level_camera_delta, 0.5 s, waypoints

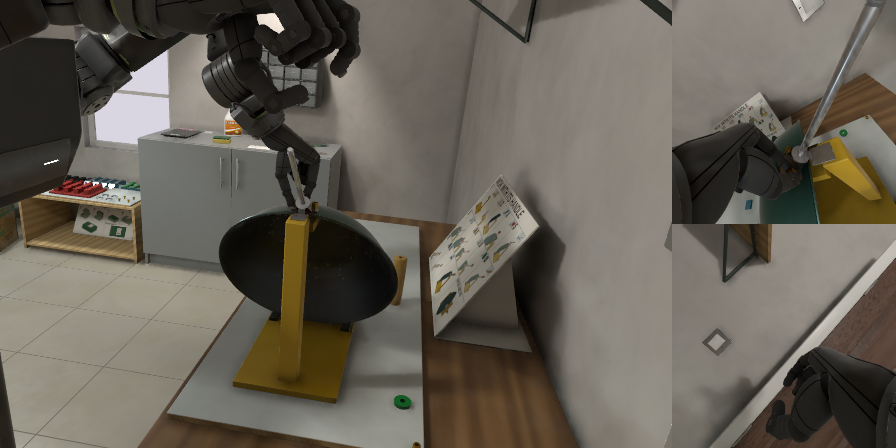R -5 28 357, 63 77 -10, 76 -64 -12, 11, tips 14 23 91, 14 56 92, 5 36 62, -8 34 55, -17 33 50. L -43 225 746, 0 100 0, -97 0 -22, 0, tips 16 -30 104, 13 -47 106, 6 -38 53, -8 -34 48, -18 -34 44. Base. Camera 538, 3 33 94, 100 -8 0

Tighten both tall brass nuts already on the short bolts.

R500500500500500500501t500500500i501499500m500500500r500500500l500500499 L501500500500522500500t498479491i505524488m500500500r500500500l500500500 B500500499
